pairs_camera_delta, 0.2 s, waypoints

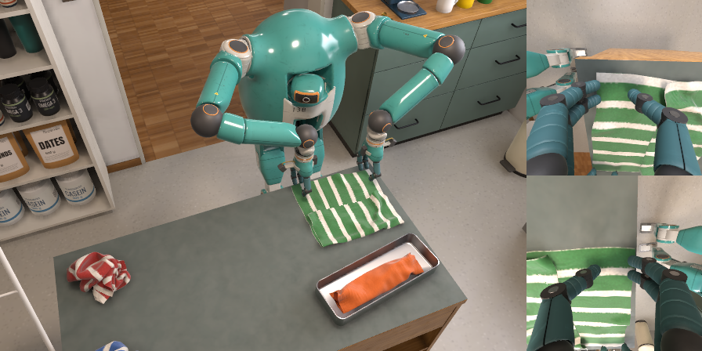R 128 37 1574, 0 66 75, -32 -71 62, 38, tips 0 -28 145, 12 27 147, -12 27 146. L 362 -13 1616, 1 65 76, 33 71 -62, 38, tips 0 28 145, 12 -27 146, -12 -26 146. Base. Camera 2101, -1 -66 -76

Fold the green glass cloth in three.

R: position x=+0 y=+3 z=+4 rotation rx=+0.1 ry=-0.1 rz=+0.0 grip=-1 thumb thumb_x=+0 thumb_y=+0 thumb_z=+0 index index_x=+0 index_y=+0 index_z=+0 middle middle_x=+0 middle_y=+0 middle_z=+0 | L: position x=+1 y=+3 z=+4 rotation rx=-0.1 ry=+0.0 rz=+0.0 grip=-1 thumb thumb_x=+0 thumb_y=+0 thumb_z=+0 index index_x=+0 index_y=+0 index_z=+0 middle middle_x=+0 middle_y=+0 middle_z=+0
